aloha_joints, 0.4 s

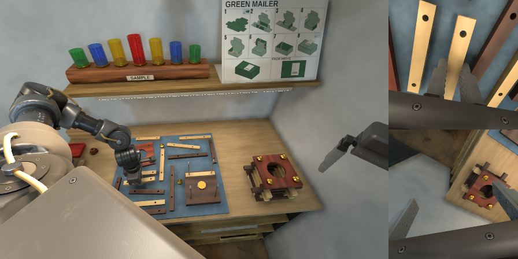R joints 147 19 -126 126 -48 36 -156, 404 -156 468, 0 0 -100, 19 98 0, 110. L joints 70 72 -122 117 -44 -27 -103, 285 450 46, 0 0 -100, -75 -66 0, 19. Torso joints 925. Base. Head 32 46. Camera 119 43 763, 59 37 -72, 53 -85 0
[1.218, 1.249, -2.123, 2.042, -0.775, -0.465, -1.797, 0.17, 2.561, 0.338, -2.193, 2.196, -0.844, 0.623, -2.721, 1.00, 0.925, 0.000, 0.000, 0.000, 0.555, 0.800]

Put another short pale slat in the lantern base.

[1.386, 1.069, -2.094, 2.246, -1.057, -0.475, -1.370, 0.10, 2.559, 0.338, -2.193, 2.197, -0.844, 0.621, -2.720, 1.00, 0.926, 0.000, 0.000, 0.000, 0.554, 0.800]
